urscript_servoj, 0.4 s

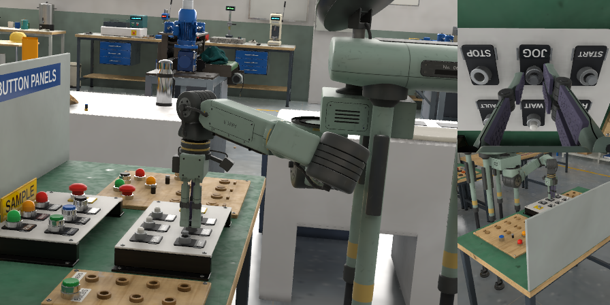R joints -101 101 68 136 66 97 141, 490 151 70, 0 0 -100, 0 100 0, 26. Torso joints 619. Base. Camera 253 1642 532, 11 -97 -20, -99 -12 6
servoj([-1.7576, 1.7698, 1.1811, 2.3741, 1.1507, 1.6845, 2.4587])
rq_move(199)
set_torso([0.619])
set_base([0.000, 0.000, 0.0000])

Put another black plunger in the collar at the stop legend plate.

servoj([-1.7194, 1.8044, 1.1365, 2.3505, 1.0975, 1.6972, 2.4255])
set_base([0.000, 0.000, 0.0001])
